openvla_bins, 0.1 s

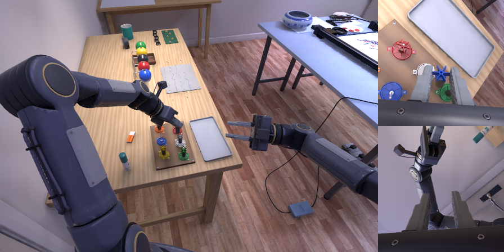R 134 11 678, -99 -11 4, -10 99 10, 29. L -48 -9 819, 53 41 74, 73 23 -65, 24. Camera 723, 0 -69 -73

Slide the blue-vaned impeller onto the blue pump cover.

128 128 128 128 128 128 67 121 125 126 140 138 133 0
